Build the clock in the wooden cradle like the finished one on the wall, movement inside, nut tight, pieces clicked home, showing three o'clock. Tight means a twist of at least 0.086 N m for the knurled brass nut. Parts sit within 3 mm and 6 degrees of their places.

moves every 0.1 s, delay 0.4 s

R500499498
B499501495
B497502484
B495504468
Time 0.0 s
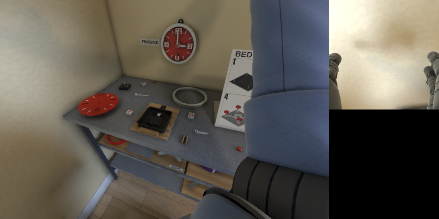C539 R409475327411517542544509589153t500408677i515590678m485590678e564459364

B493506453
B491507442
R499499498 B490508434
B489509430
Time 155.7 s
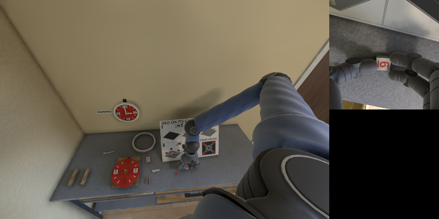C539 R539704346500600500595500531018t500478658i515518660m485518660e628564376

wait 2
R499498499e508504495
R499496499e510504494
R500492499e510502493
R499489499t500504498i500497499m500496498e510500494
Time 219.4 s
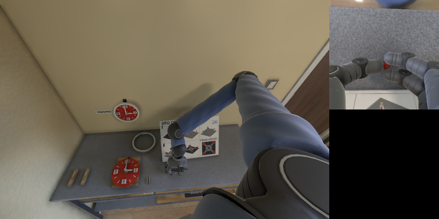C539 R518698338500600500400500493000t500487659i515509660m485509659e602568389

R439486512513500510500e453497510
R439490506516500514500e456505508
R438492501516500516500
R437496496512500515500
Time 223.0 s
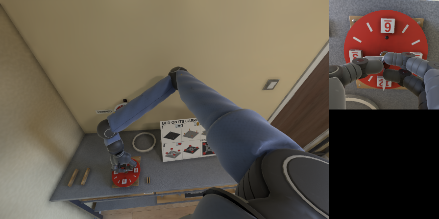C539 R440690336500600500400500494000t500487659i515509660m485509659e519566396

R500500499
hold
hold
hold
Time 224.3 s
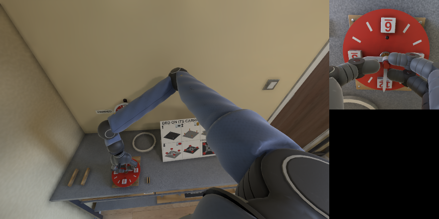C539 R440692336500600500400500494015t500480659i515517660m485518660e520567396

R498491499e499493500
R493492498e492488499
R489494497e487485498
R488497497501500500500e485487497
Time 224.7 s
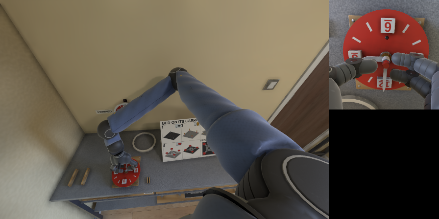C539 R440691336500600500400500494022t500477658i515521660m485521660e519566396

R489498498e489490498
Re495495499
R499499499
hold
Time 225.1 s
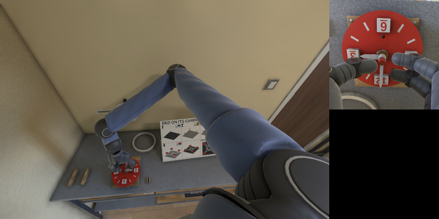C539 R437688336500600500400500494022t500477658i515521660m485521660e516561396

hold
R499501499
R498502499499500500500
R499503499
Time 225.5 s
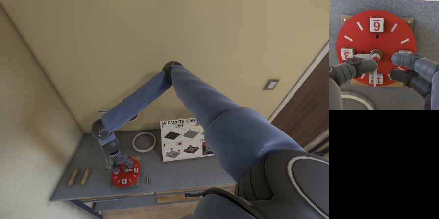C539 R435688336500600501400500494022t500477658i515521660m485521660e512558395

R500504499
R500506499
R499510498t500499501
R499513498
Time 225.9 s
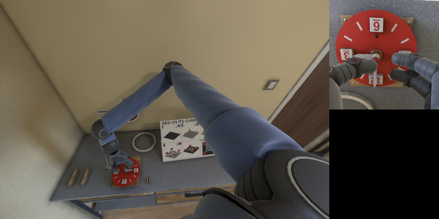C539 R435688336500600500400500494022t500477658i515521660m485521660e512559395

R499514499t500498504
R498516499t500498506
R498517498
Rt500498509
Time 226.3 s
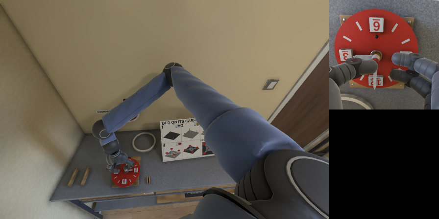C539 R435690336500600500400500494021t500478656i515521660m485521660e512560395

R497515499t500497510
R497508499t500497512e505504501
R497501498t500496513
R497496498t500496512
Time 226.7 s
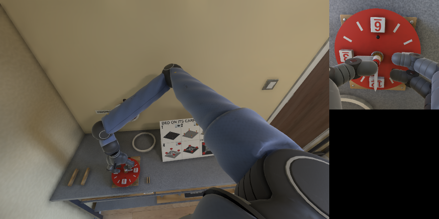C539 R434692337502600500400502494021t500478652i515521660m485521660e510561396

R499494498t500495511
R500495499
R501497499
Rt500496502
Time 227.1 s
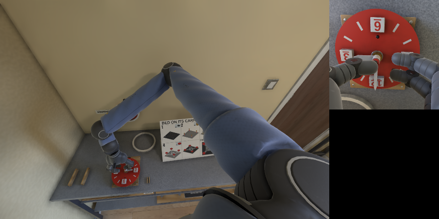C539 R434691337502600500400502494021t500478655i515521660m485521660e510559395

R501500498
R501500498t500496499
Rt500497498
Rt500499497
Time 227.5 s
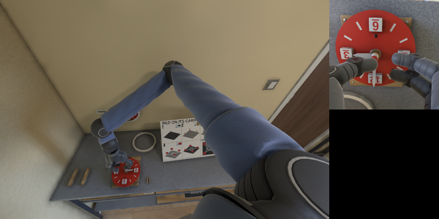C539 R434687336500600500400500494022t500477664i515521660m485521660e512558395

R500497499t500502496
R499494499t500503496
R499488499
R500484498
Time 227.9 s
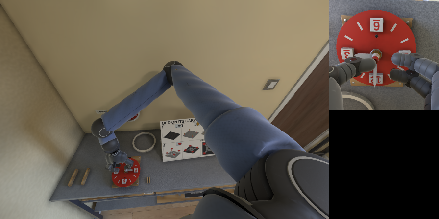C539 R435688336500600500400500494025t500474664i515521660m485521660e513558395

R500484498
R500487498
R499492499
hold
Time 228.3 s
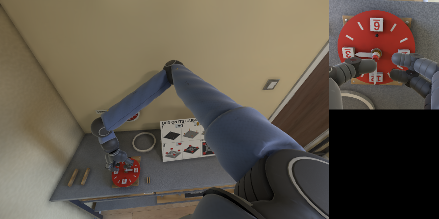C539 R435685336500600500400500494023t500476659i515521660m485521660e513556395

hold
R500499499
Ri500501501m500501501
Rt500488508i500512508m500513508
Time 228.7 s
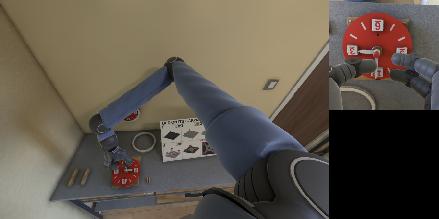C539 R435680336500600500400500494022t500477659i515521660m485521660e514553396

Rt500457515i500543516m500544516
Rt500425506i500568509m500568509
Rt500423490i500573494m500573494
Rt500450484i500551486m500551486
Ri500529488m500528488
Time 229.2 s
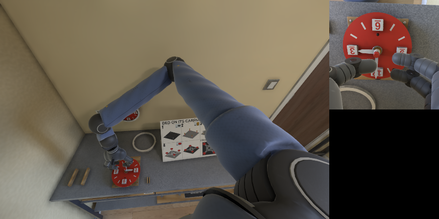C539 R435680336500600500400500494028t500474661i515525663m485524663e514553396

Rt500491494i500514492m500514492
Rm500507496
R500499500501500501500t500502503i500498501m500498501
R503499507505500507500t500505504m500495504e517498505
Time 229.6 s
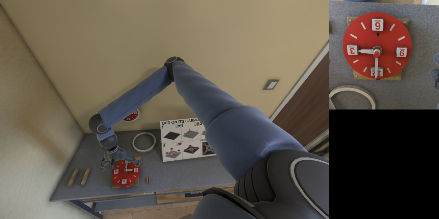C539 R435680336500600500400500494153t500390662i515605668m485605667e514553396

R506497516510500514500t500503503m500497502
R509495531515500518500t500506504i500496503m500496503
R510495544517500519500t500511507i500491506m500492505
R508496553518501518500t500502501i500499500m500501499e562510508
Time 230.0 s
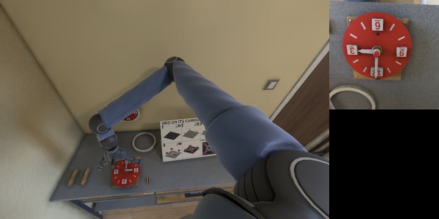C539 R435680336500600500400500494153t500381657i515617661m485618660e514553396

R506496556518501515500t500495497i500502498e558511505
R506497558515501509500m500504497e551508502
R509499558510501503500e546504500
R517502555504501497500i500501499e539496498
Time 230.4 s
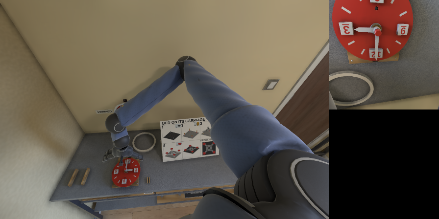C539 R437679350476595518403477491153t500390664i515611665m485611665e532554399

R525507551498501492500e533492499
R531512544491501487500e524492499
R533518535485501484500e512494500
R529524524482501483500e498501501
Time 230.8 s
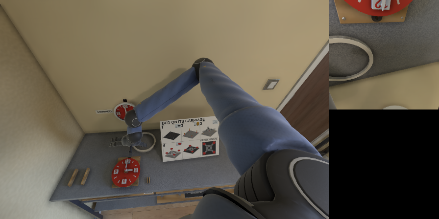C539 R439678371464586536407466487153t500386661i515613663m485613663e551555400

R521525515481501484500e486506502
R511519507482501487500e479505502
R504511502486500491500e480505501
R500503500493500495500
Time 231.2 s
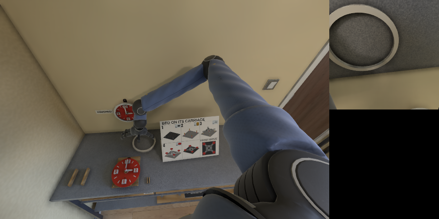C539 R450683392477593530403479490153t500385661i515613663m485613663e561552400

hold
hold
R500499498500500500500
R500500499
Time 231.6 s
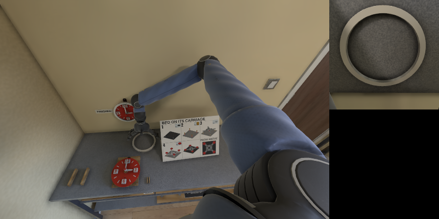C539 R458692398497600504400497494153t500385661i515613663m485613663e555553400

R499507498
R499514498500500499500
R499521498
R499522498
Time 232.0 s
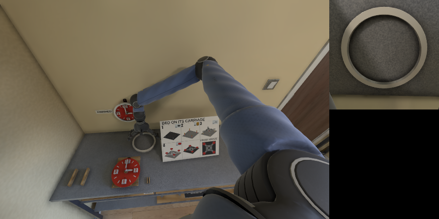C539 R459693398499600500400500494153t500385661i515613663m485613663e553554400

R501517498
R501508499
R500502499
hold
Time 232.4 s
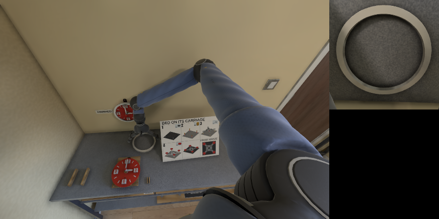C539 R458699398500600500400500494153t500385661i515613663m485613663e551558400

hold
hold
Rt500509507i500491506m500492505
Rt500513510i500488509m500489508
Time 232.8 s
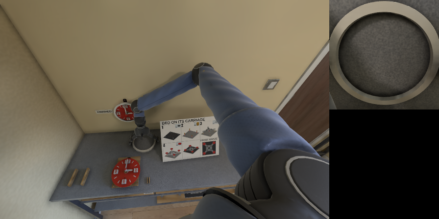C539 R459705397500600500400500494153t500385661i515613663m485613663e550561400

Rt500513509i500489508m500490507
Rt500512508i500488508m500487509
Rt500498499i500486509m500486509
Rt500502501i500497501m500497501
Rt500507503i500495501m500496501
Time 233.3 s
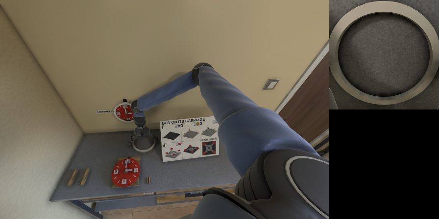C539 R458705397500600500400500494153t500392666i515607667m485608667e550561400

Rt500514507i500494502m500494502
Rt500514507i500491504m500492504
Rm500491504
Ri500490505
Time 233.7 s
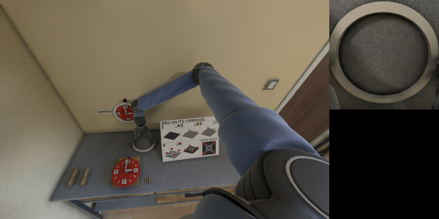C539 R458704398499600500400499494153t500393668i515603672m485603672e551561400

hold
hold
hold
hold
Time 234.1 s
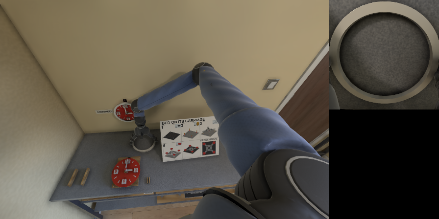C539 R458704398500600500400500494153t500396669i515604670m485604670e551561400

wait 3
R500500498
R500498498
R500494498
R500490498
R499485496e501492500
R498480493e500488501
R495474485e499486500
R492471476e496488501
R488470468e492487501
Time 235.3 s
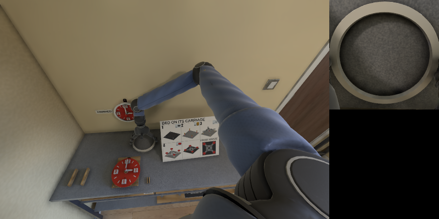C539 R459702397500600500400500494153t500396669i515603670m485603670e551560400

R488479459e488494501
R485480456e483493500
R484487455e479497500
R484490454
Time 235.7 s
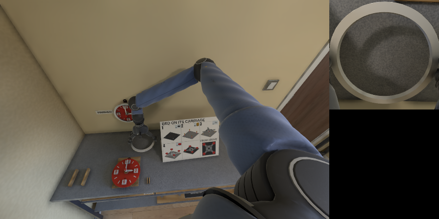C539 R456693392500600500400500494153t500396669i515603670m485603670e551554400

R484492453
R484495453
R485498453e470506497
R485502453e468507496
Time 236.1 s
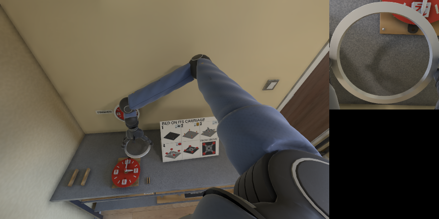C539 R451685374500600500400500494153t500396669i515603670m485603670e544551400

R485505455e468511495
R487510461e472514495
R489512469
R493512479
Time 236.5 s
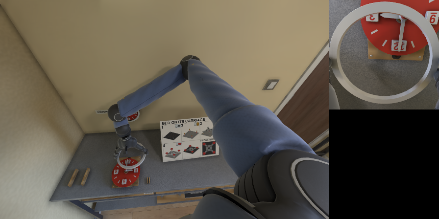C539 R445683355500600500400500494153t500396669i515603670m485603670e531552399

R497509488
hold
R500500498
hold
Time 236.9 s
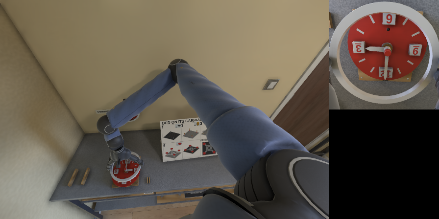C539 R440687339501600500400501494153t500396669i515603670m485603670e518557397

hold
R499499500
R500501500
R500506500
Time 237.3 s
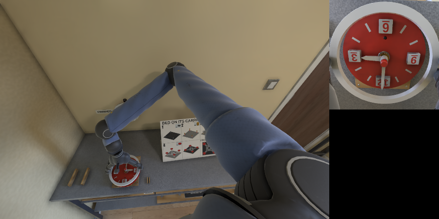C539 R439689336501600500400501494153t500396669i515603670m485603670e515559396

R500510499
R500513499
R500513499
R500510499
R500506499
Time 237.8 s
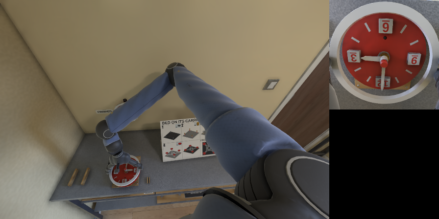C539 R439690336500600500400500494153t500396669i515603670m485603670e516560396

hold
hold
R500502499t500522509i500484507m500485507
R500504499t500535512i500474510m500475510
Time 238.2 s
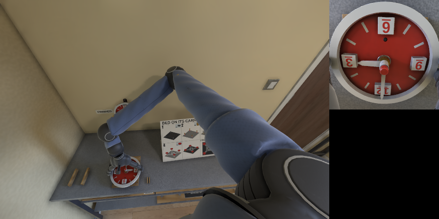C539 R439696336501600500400501494153t500396669i515603670m485603670e515565395

R500506499t500538513i500471511m500472511
R500508499e499504499
R500511499i500470511m500470511
R500514499t500537512
R500516499
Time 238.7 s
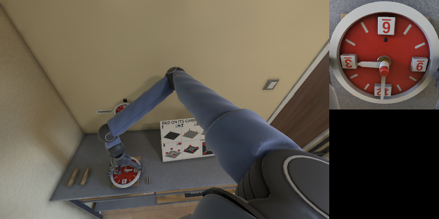C539 R439697336500600500400500494153t500397670i515603670m485603670e516565396

R500518499
hold
hold
R501512499
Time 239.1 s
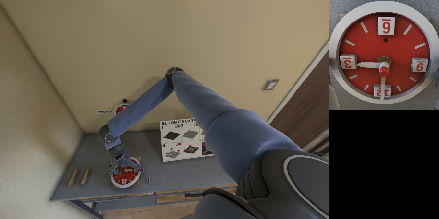C539 R438698337500600500400500494153t500397669i515602671m485602670e515566396

R501506499
R501502499
R501498499
R501497499
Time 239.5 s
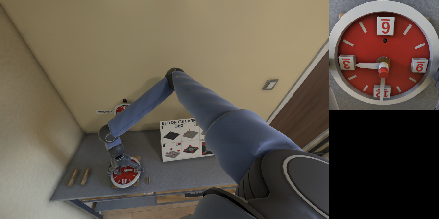C539 R438699337500600500400500494153t500395668i515601671m485601671e515567396

R500496499
hold
hold
hold
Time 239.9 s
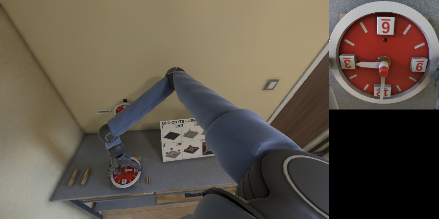C539 R439697336500600500400500494153t500396669i515601671m485601671e516566396

R500500499t500528511i500478509m500479509
R500501499t500509504i500493503m500493503
Rt500499499i500501499m500501499
Rt500498498i500502498m500502498
Rt500497498i500503498m500503498
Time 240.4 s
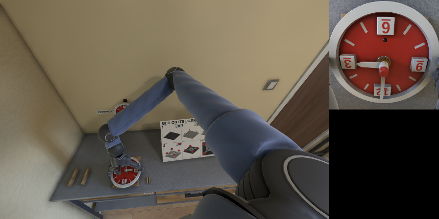C539 R439697336500600500400500494153t500396669i515601671m485601671e516565395

Rt500496497i500504497m500504497
Rt500491493i500509494m500509494
Rt500493494i500507495m500507495
Rt500496497
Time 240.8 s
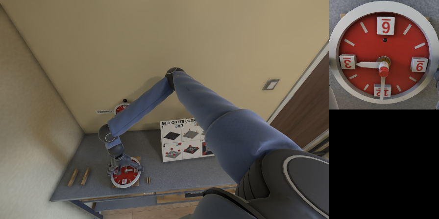C539 R439698336500600500400500494153t500394668i515603670m485603670e516566396

Rt500497497i500505497m500505497
R500497498t500495495i500507496m500507496
R500493498t500496496
R500488499e501490501
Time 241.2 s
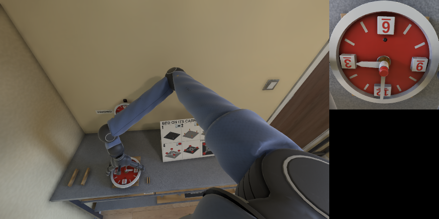C539 R439698336500600500400500494153t500386661i515611664m485611664e516566395

R500483499
R501473497501500502500
R504464496503500505500
R510457492506500509500
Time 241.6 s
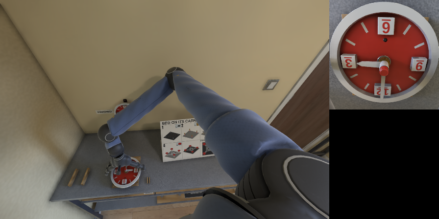C539 R439697336500600500400500494153t500382657i515617661m485618660e516565396

R515455489509500512500e521472505
R518461486511500515500e519477504
R517471486511500515500
R513483489509500512500
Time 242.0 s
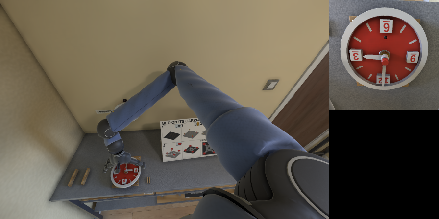C539 R440686335497600502400497494153t500381657i515618660m485618660e519557397

R508493492506500507500
R503498495502500503500
hold
R500499498500500500500
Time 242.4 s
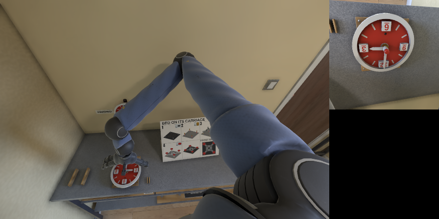C539 R446670331476596516403477492153t500381656i515618660m485618660e526548398

hold
hold
hold
hold
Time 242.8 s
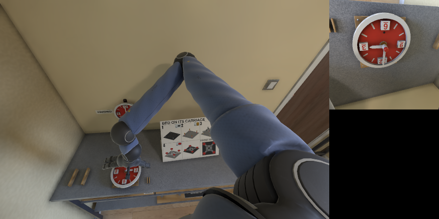C539 R448668330470593520405471491153t500381656i515618660m485618660e526549398

hold
hold
hold
hold
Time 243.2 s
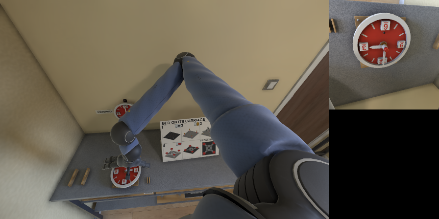C539 R448668330470593520405471491153t500381656i515618660m485618660e526549398

hold
hold
hold
hold
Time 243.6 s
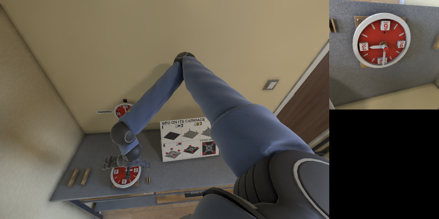C539 R448668330470593520405471491153t500381656i515618660m485618660e526549398

done
